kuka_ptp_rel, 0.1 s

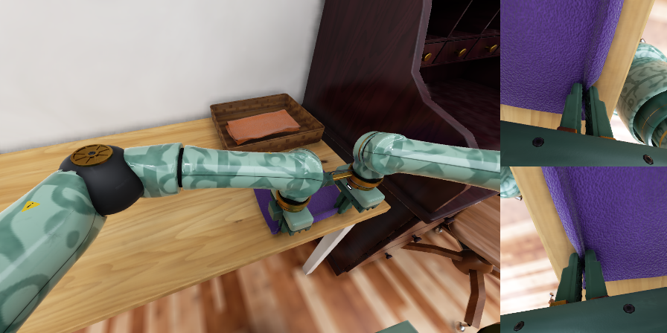R joints 78 77 -77 128 107 -99 -12, 403 -334 796, 1 1 -100, 100 6 1, 6. L joints 101 -16 -101 81 116 -95 40, 392 -159 796, 0 -1 -100, -100 -6 0, 7. Torso joints 205. Base. Head -14 46. Camera 205 -20 1239, 68 -17 -72, -25 -97 0

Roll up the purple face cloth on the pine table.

R: PTP_REL {A1 1.10, A2 -0.12, A3 0.54, A4 0.04, A5 1.88, A6 -1.58, A7 0.72}
R: GRIP(7.1)
L: PTP_REL {A1 1.01, A2 0.26, A3 0.64, A4 0.22, A5 1.15, A6 -0.65, A7 0.07}
L: GRIP(7.0)
